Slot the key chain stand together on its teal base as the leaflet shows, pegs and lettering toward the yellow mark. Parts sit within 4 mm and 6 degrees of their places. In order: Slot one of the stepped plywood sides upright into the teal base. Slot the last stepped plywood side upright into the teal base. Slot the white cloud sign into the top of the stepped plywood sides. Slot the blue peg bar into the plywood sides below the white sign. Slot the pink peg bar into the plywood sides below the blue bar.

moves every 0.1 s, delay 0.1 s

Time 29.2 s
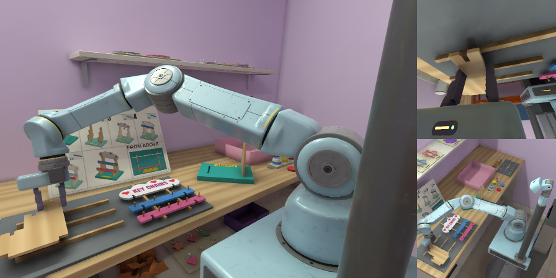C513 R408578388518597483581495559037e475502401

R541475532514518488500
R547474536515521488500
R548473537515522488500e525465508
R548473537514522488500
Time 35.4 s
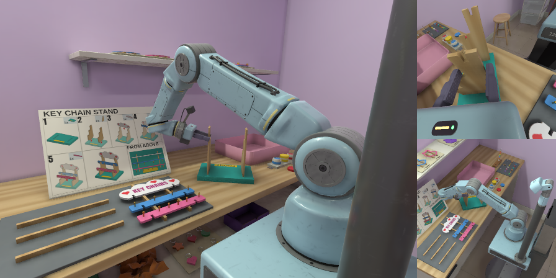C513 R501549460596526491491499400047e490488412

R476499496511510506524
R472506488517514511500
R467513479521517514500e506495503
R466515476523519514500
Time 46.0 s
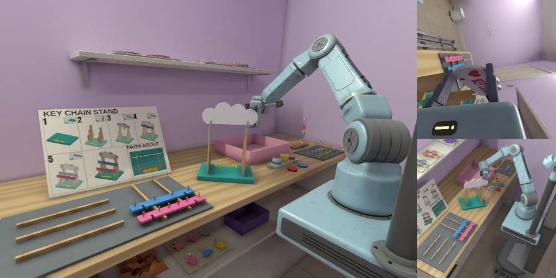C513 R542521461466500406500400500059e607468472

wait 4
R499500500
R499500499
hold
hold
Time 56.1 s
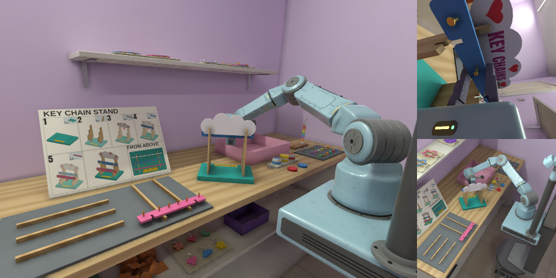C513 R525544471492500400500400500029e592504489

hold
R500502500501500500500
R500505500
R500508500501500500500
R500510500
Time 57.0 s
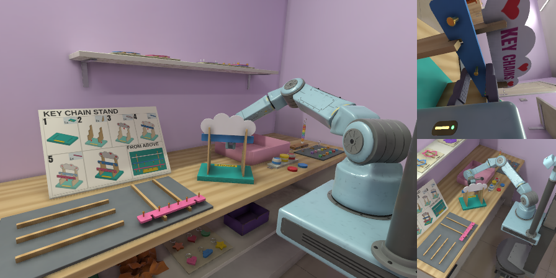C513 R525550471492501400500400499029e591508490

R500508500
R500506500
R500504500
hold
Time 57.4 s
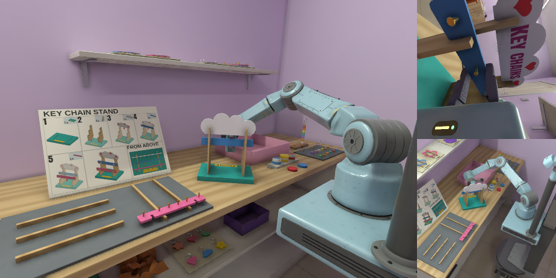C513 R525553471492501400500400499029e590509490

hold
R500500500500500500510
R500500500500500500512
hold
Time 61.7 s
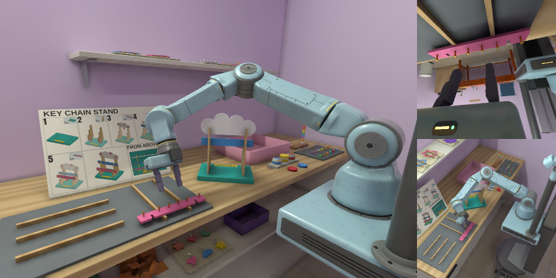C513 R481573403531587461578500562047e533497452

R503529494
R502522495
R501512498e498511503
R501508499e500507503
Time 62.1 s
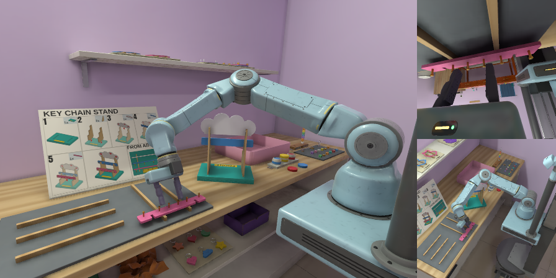C513 R482583401532587461578499562047e531503452

R501504500499500500460
R500501500500500500460
R500500500500500500460
R500500500500500500464
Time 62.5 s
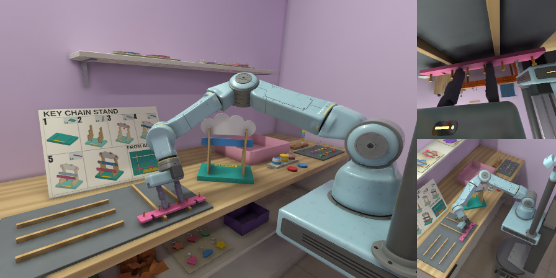C513 R482584401532586461578500562035e531504453

hold
hold
R500495500
R500485500
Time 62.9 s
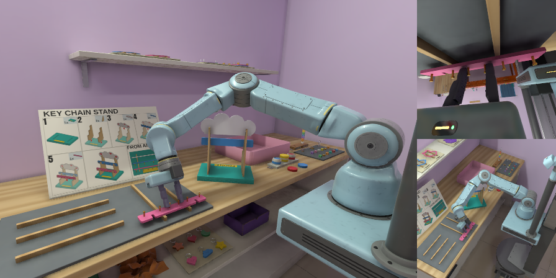C513 R482584401532586461578500562034e531504453

R500470503501505498500
R500456507502515493500
R499446515503526490500
R499442523503533490500
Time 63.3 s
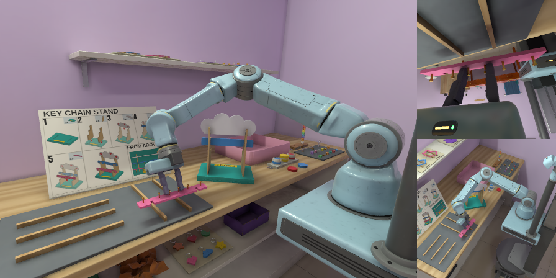C513 R482569403531585458587493549034e537492453

R500442529501537490500
R501444533500538489500e536468512
R502447537500539488500e537470510
R504451539499539487500
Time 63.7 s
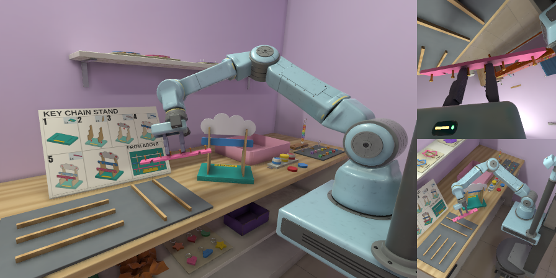C513 R482547414518583447598479502034e548480456

R507454543497540486500
R509459545496540484500
R511464548495540481500
R513470549493540479500
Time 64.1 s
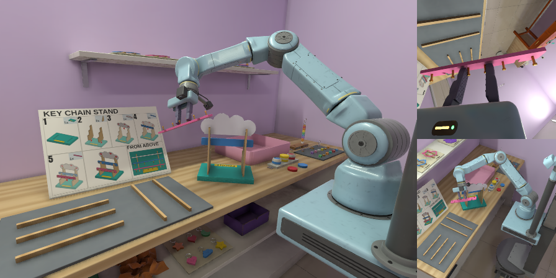C513 R486524435498578438570456443034e567466458

R516477550491539478500
R518484549490538476500
R520492549488538474500
R521501548487536473500
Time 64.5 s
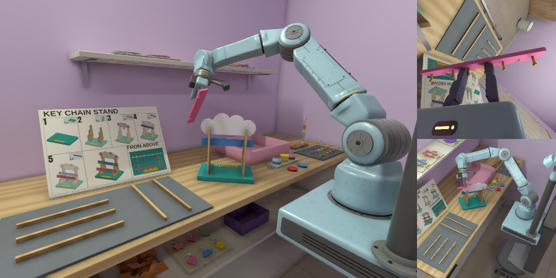C513 R493515457485572432508433427034e574463460

R523510546486534472500
R524519543485533470500
R526529540485531467500
R526539535484528466500
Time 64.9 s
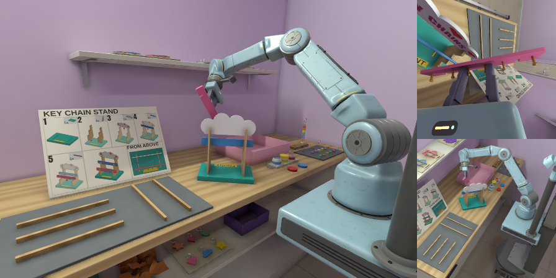C513 R504520477478565427443431456034e576469466

R524548526484525466500
R522556518485521465500
R518559509486516467500
R513558500488511470500
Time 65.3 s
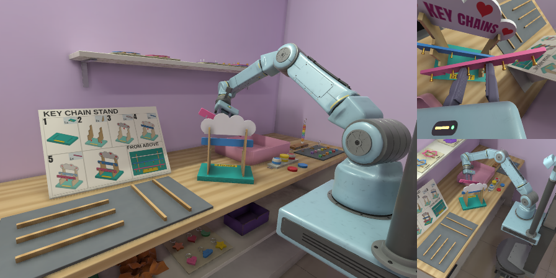C513 R514542487482557420406466497034e572483474

R509547494491506475500
R505534492494503482500
R502520494496501490500
R501508497
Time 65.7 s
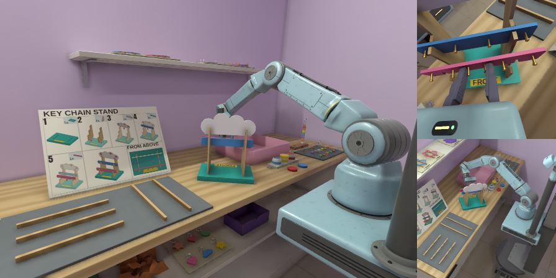C513 R518561485492551414400498508034e566493477

R500501499500500499500
hold
hold
hold
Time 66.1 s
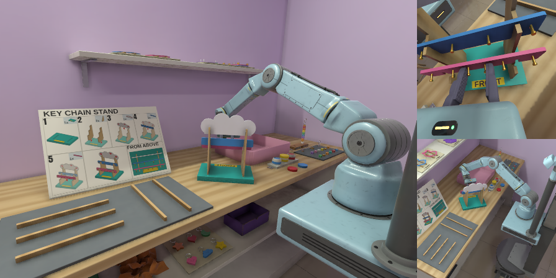C513 R518562485493550414400500508034e566493477

R501502501501500501500
R501505502
R501508502
R500510501
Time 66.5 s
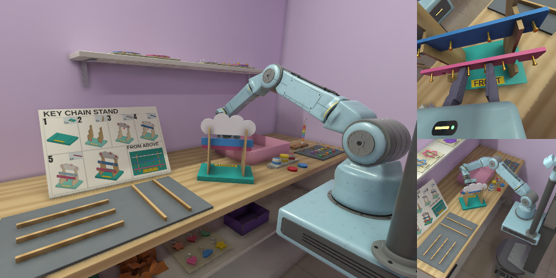C513 R518564485493551414400500508034e566494477

R500511500
R500511500
R500510500
R500509500
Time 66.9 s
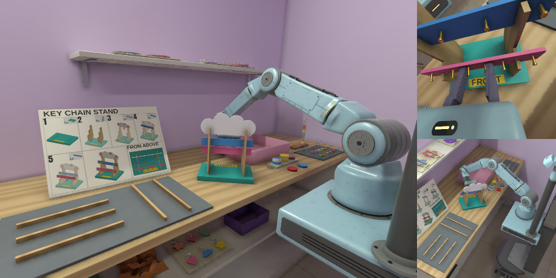C513 R518568485493551414400500508034e565497478

R500508500
R500506500
R500504500
hold
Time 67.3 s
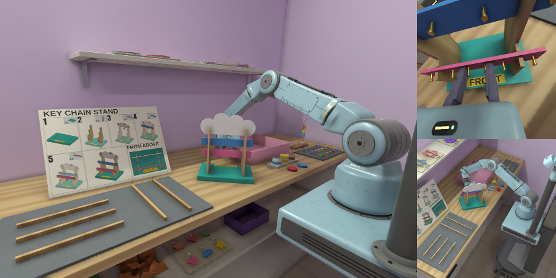C513 R518571485493551414400500508034e564499478

hold
R500501500501500501510
hold
R499500500
hold
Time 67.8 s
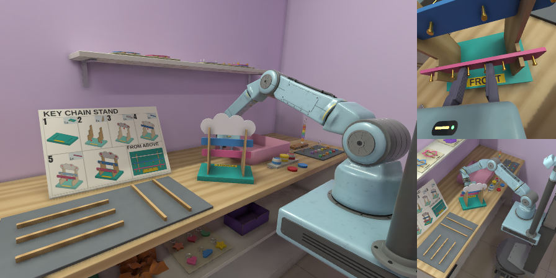C513 R518571485493551414400500508034e564499478

hold
hold
hold
hold
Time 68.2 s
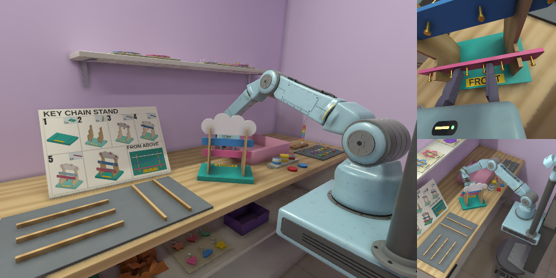C513 R518571485492551415400499508044e564499478

R500500500500500500503
hold
R500499502
R501495509
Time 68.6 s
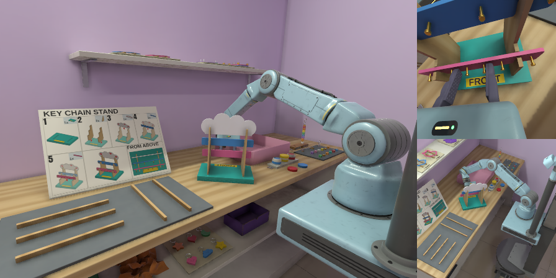C513 R518571485492551415400499508047e564499478

R501490516
R500483520499501500500
R499476520499500500525
R499460517500499500500
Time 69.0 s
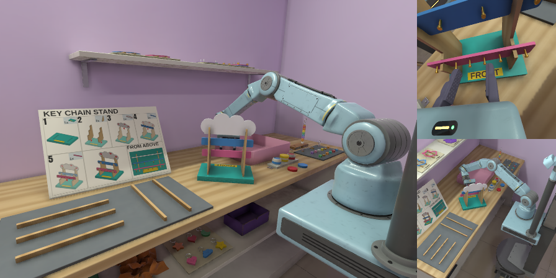C513 R518565492492551414400499509047e566501480

R499447512501499500500
R501448506
R503462502500501500500
R502479501499501500500
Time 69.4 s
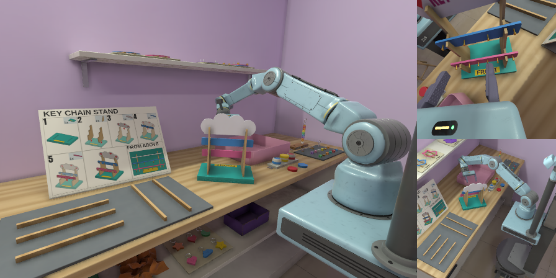C513 R518545497493552415400499508072e568494478

hold
hold
hold
hold
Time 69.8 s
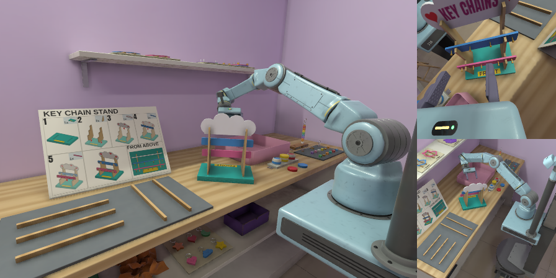C513 R518541497492551414400499509072e569493478

hold
hold
hold
hold
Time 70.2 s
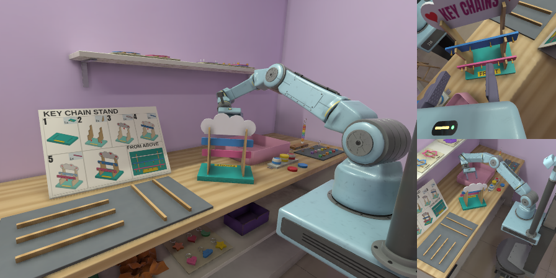C513 R518541497492551414400499509072e569493478

hold
hold
hold
hold
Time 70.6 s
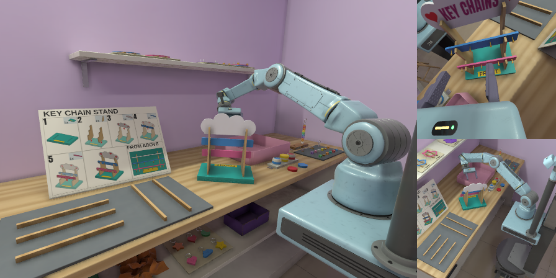C513 R518541497492551414400499509072e569493478

done
